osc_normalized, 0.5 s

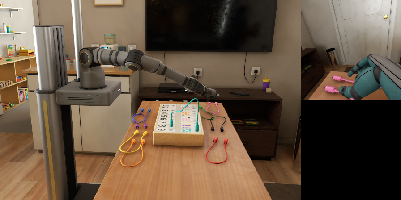R 696 138 65, 4 80 -59, 100 -5 0, 16, tips 13 19 104, 13 59 105, 5 36 62. Base. Camera 526 -1430 465, -10 96 -26, 99 11 0

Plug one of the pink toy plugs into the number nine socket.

[0.013, 0.147, -0.139, 0.008, 0.007, -0.006, 0.61, 0.000, 0.000, 0.000, 0.000, 0.000, 0.000, 0.000, 0.000, 0.000, 0.000, 0.000, 0.000]
